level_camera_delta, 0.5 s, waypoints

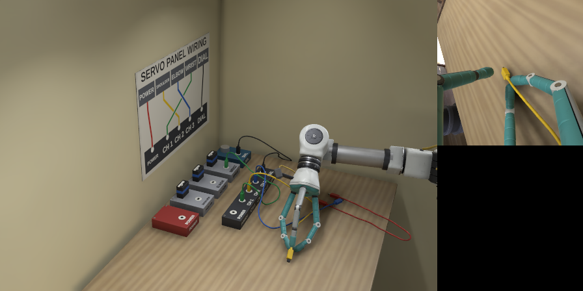R 196 809 1031, -23 65 -72, 20 76 62, 21, tips 0 -36 199, 6 3 200, -7 4 200. Base. Camera 1587, 0 46 89, 100 -1 0

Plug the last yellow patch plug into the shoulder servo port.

R499503499547504484499t500499500i499499499m501500500 B500500500
